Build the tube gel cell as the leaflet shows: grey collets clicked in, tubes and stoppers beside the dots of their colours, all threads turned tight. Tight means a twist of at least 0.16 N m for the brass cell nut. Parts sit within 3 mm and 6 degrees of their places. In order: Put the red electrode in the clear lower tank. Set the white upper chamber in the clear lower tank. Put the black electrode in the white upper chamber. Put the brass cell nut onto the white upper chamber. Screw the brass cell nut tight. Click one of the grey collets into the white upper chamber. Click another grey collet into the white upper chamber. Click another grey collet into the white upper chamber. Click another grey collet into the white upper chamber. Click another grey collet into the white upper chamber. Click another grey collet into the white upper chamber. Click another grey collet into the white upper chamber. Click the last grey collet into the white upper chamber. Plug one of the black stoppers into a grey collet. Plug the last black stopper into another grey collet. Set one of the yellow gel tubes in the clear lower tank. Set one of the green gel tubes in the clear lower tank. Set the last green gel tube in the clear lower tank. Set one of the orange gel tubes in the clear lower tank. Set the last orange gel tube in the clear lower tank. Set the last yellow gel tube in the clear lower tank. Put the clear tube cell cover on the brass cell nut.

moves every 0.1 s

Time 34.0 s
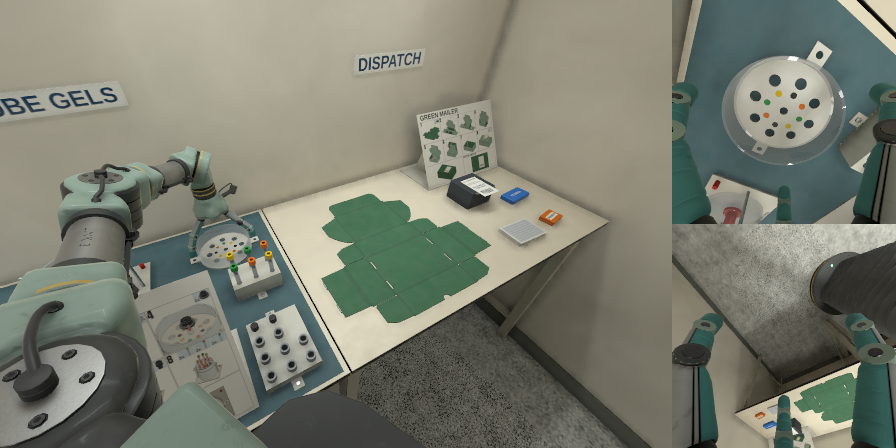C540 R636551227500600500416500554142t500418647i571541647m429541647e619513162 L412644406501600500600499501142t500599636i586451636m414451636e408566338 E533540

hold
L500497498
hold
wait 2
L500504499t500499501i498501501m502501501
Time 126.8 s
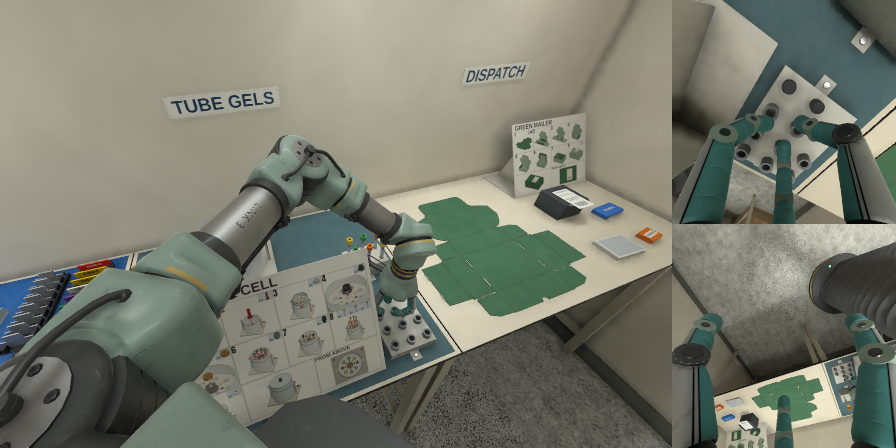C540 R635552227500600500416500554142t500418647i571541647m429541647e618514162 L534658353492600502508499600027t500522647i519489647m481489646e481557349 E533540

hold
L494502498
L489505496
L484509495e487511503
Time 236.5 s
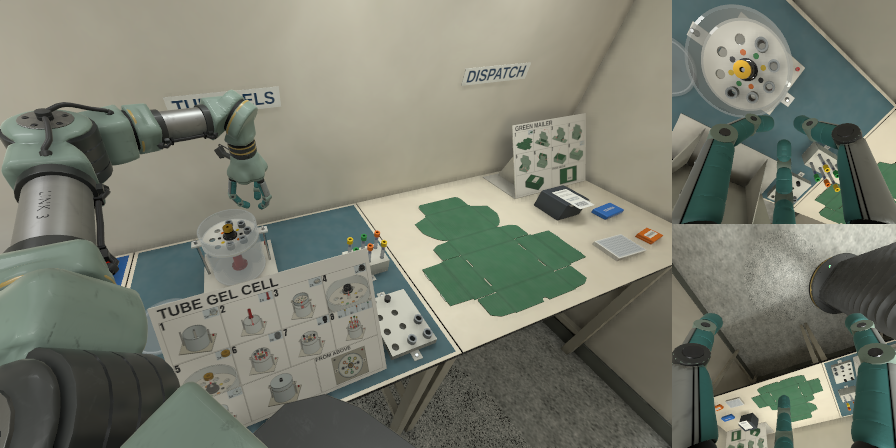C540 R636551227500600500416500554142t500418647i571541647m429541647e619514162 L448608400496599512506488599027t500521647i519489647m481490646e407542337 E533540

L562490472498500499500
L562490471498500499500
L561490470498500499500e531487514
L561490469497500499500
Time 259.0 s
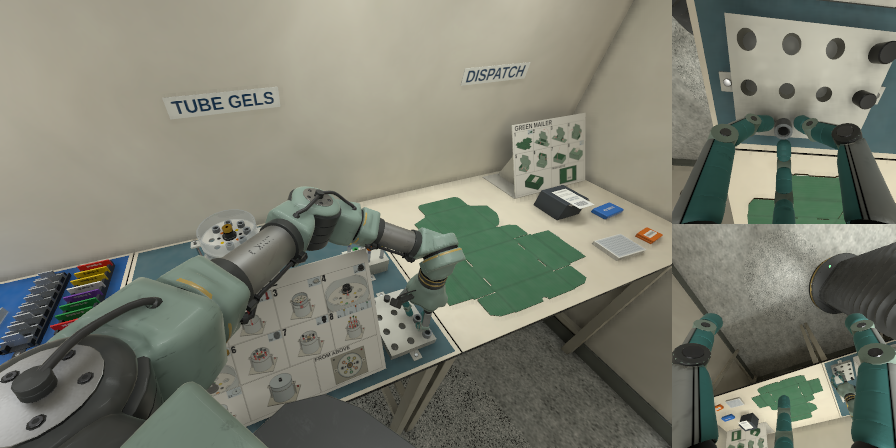C540 R635552227500600500416500554142t500418647i571541647m429541647e618514162 L553663349500600500417500556027t500522647i519489647m481489647e487578345 E533540

hold
Lt500495500i496503500m504502500
Li495503500m505503500
Lt500494500i495503500m505503500
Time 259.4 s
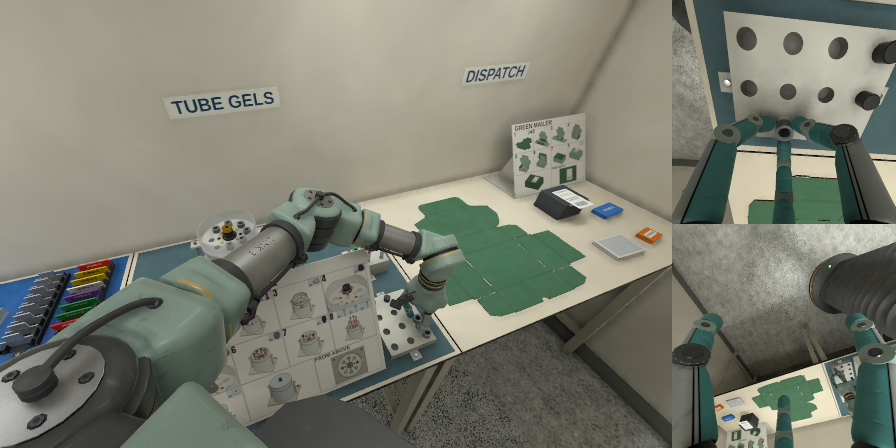C540 R635552227500600500416500554142t500418647i571541647m429541647e618514162 L553664349500600500417500556021t500518647i516491647m484491647e487578345 E533540

Lt500494500i494503500m505503500
Lt500497499i496502498m504502498
L498499500t500495497i492505495m508505495
Lt500492495i488507492m512507492
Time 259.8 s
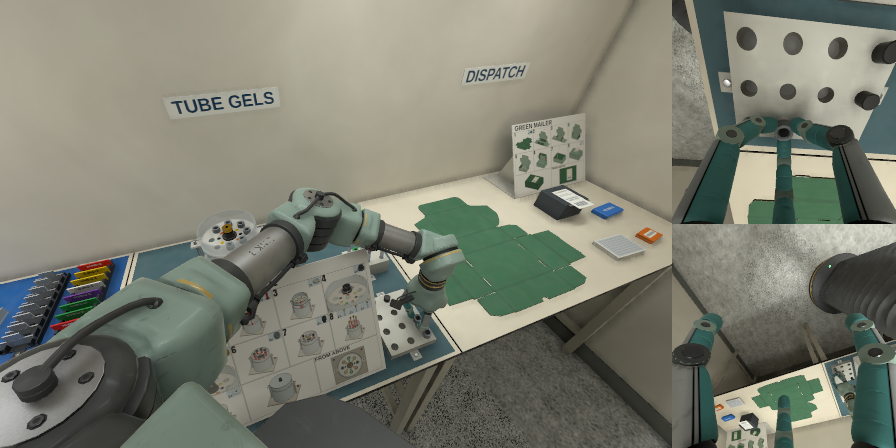C540 R635552227500600500416500554142t500418647i571541647m429541647e618514162 L553664349500600500417500556017t500516647i515492647m485492647e487578345 E533540

hold
L499497500m511506494
L499492500
L499484499
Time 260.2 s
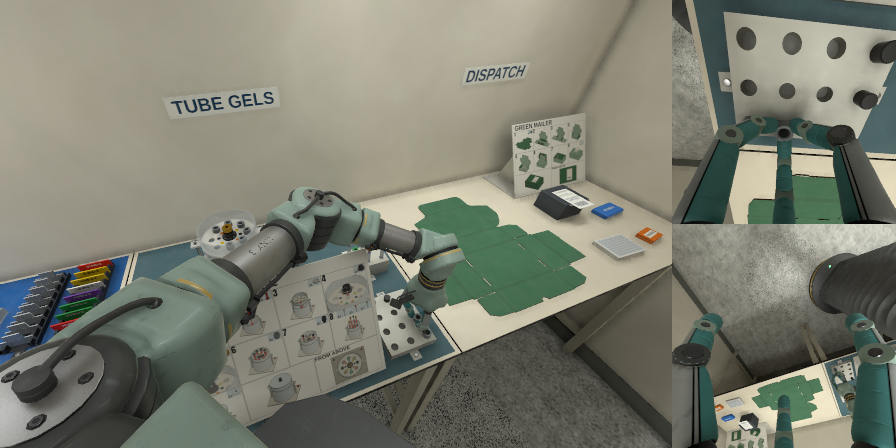C540 R635552227500600500416500554142t500418647i571541647m429541647e618514162 L553663349500600500417500556016t500516646i514492646m486492646e487578345 E533540

L498473499i489505495
L498461499
L497448501
L495438503500499500500
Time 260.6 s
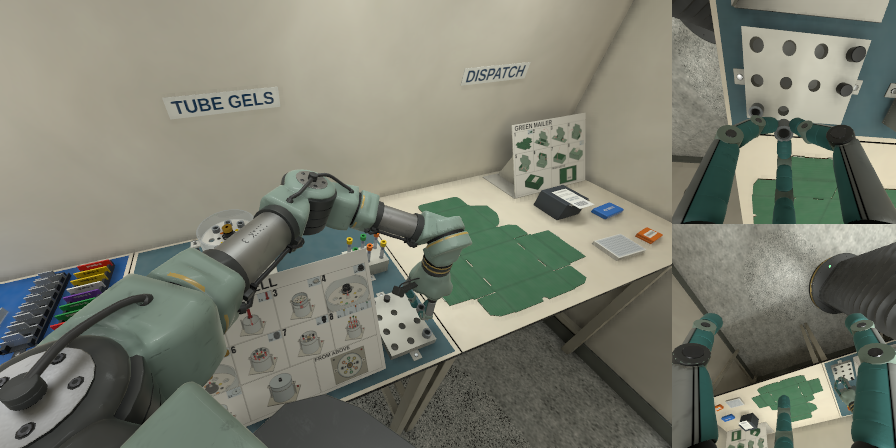C540 R635552227500600500416500554142t500418647i571541647m429541647e618514162 L552649350500600500417500556016t500516646i514492647m486492646e485570347 E533540

L490434507
L483435513500498501500
L473442521499496502500
L464451529499495503500
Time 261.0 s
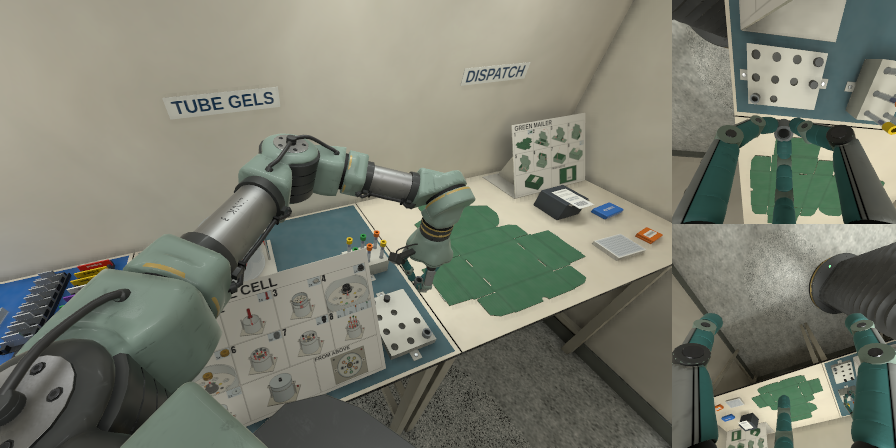C540 R635552227500600500416500554142t500418647i571541647m429541647e618514162 L546628355499600500416499554016t500516646i514492647m486492646e479556350 E533540

L455466535499494503500
L450479540499494504500
L446489542499494504500
L444493542500493504500
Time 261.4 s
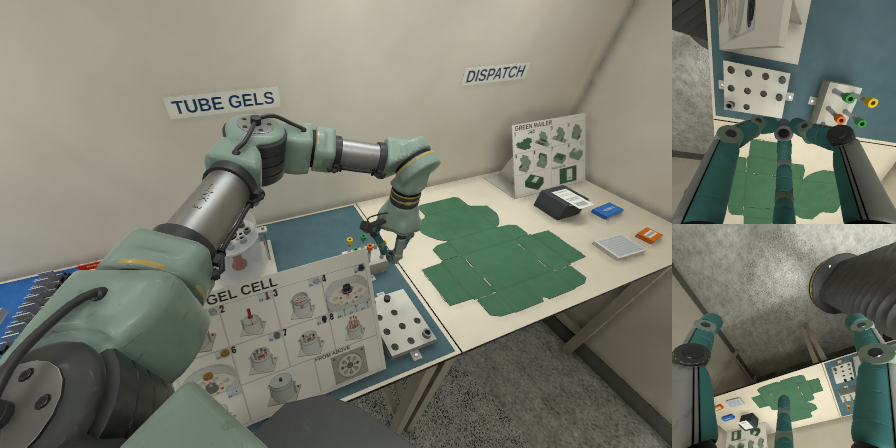C540 R635552227500600500416500554142t500418647i571541647m429541647e618514162 L530621368495600499412496548016t500516646i514492647m486492646e467549352 E533540

L443495540500493504500t500492496m511505495
L441496537500493504500
L440496535500493504500
L438496532500493504500
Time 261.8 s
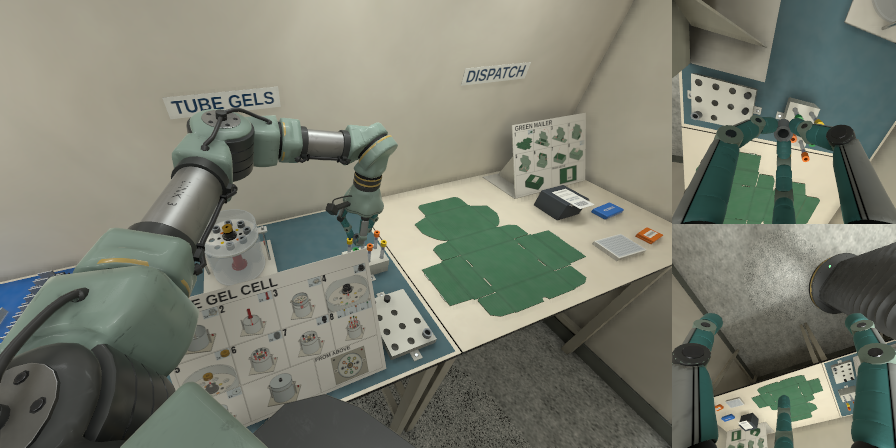C540 R636552227500600500416500554142t500418647i571541647m429541647e618514162 L510620381491600498409492540016t500515646i514492647m486492646e454547352 E533540

L437496529500492504500
L435496527500493504500
L434496524501493505500
L433496521501493505500
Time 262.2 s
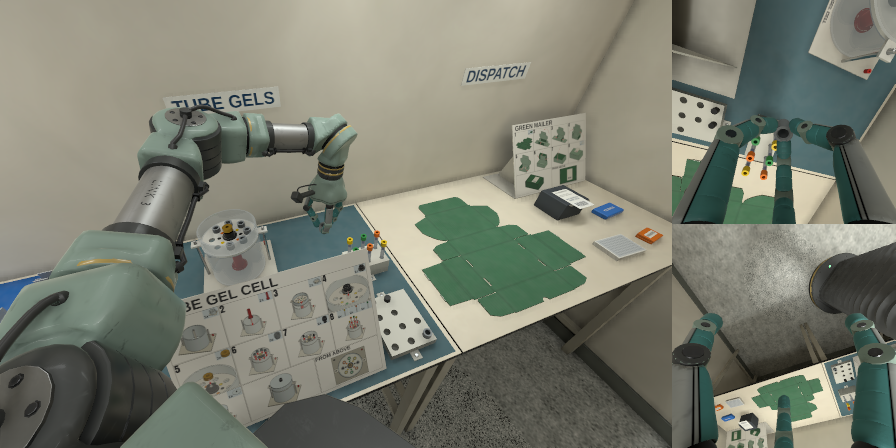C540 R636552227500600500416500554142t500418647i571541647m429541647e618514162 L488619390486599497406488532016t500515646i514492647m486492646e442546351 E533540

L433496518501492505500
L433495515500492504500
L432496512500493504500
L431495509500493504500
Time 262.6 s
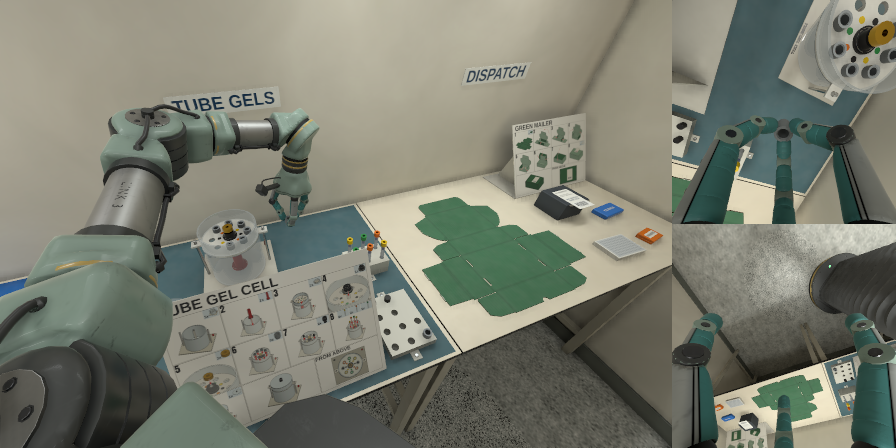C540 R636551227500600500416500554142t500418647i571541647m429541647e619514162 L465618395482598495404483524016t500515646i514492647m486492646e430546348 E533540

L431496506501493505500
L430496502501493505500i488506494
L431496499501493505500
L431496497501493504500
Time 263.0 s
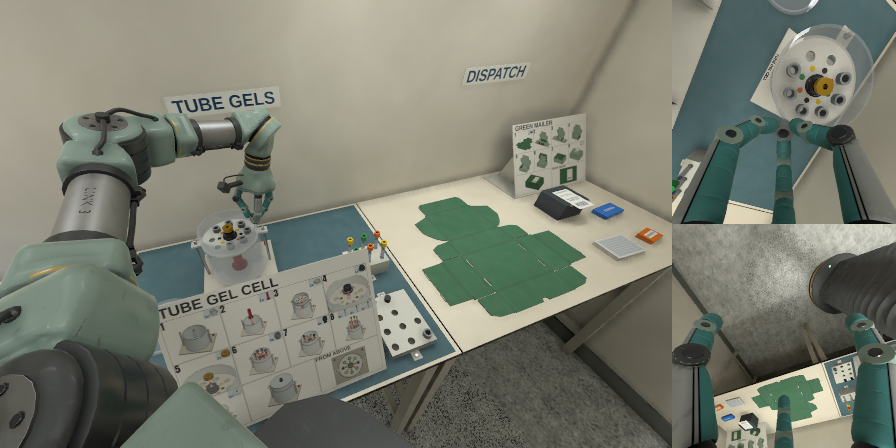C540 R636551227500600500416500554142t500418647i571541647m429541647e619514162 L441617396477597495404478515016t500515646i514492647m486492646e417545343 E533540

L431497496501493504500e469499483
L433499495501494504500
L440502495501495504500
L449506495501495504500e480511488
